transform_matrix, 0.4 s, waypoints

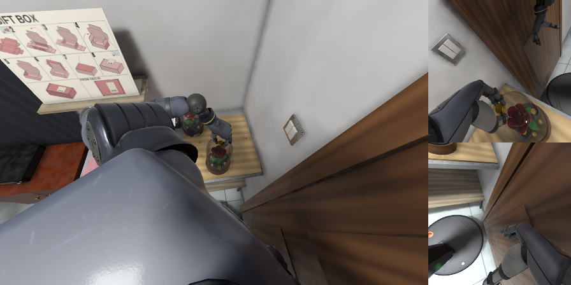R 153 -164 893, -43 0 -90, 89 15 -43, 96, tips 15 -12 123, 21 106 124, 4 106 125, -13 107 122, -28 104 102. L 317 279 1059, 0 0 -100, -52 85 1, 14, tips 15 -30 124, 24 -59 125, 6 -58 125, -10 -43 56, -22 -42 51. Base. Head 51 60. Camera 92 52 1624, 31 38 -87, 77 -63 0
right matrix: -0.131 0.893 -0.431 0.153 0.989 0.147 0.004 -0.164 0.066 -0.425 -0.903 0.893; gripper: 0.096; thumb: 0.015 -0.012 0.123; index: 0.021 0.106 0.124; middle: 0.004 0.106 0.125; ring: -0.013 0.107 0.122; little: -0.028 0.104 0.102
left matrix: -0.854 -0.520 -0.004 0.317 -0.520 0.854 0.005 0.279 0.001 0.006 -1.000 1.059; gripper: 0.014; thumb: 0.015 -0.030 0.124; index: 0.024 -0.059 0.125; middle: 0.006 -0.058 0.125; ring: -0.010 -0.043 0.056; little: -0.022 -0.042 0.051
base: 0.000 0.000 0.000
head: 0.885 1.051

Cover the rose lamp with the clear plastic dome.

right matrix: -0.131 0.893 -0.431 0.153 0.989 0.147 0.004 -0.165 0.067 -0.425 -0.903 0.893
left matrix: -0.853 -0.522 -0.001 0.317 -0.522 0.853 0.006 0.279 -0.002 0.006 -1.000 1.043; gripper: 0.000; thumb: 0.015 -0.044 0.119; index: 0.023 -0.054 0.124; middle: 0.005 -0.048 0.120; little: -0.021 -0.042 0.051
head: 0.883 1.050
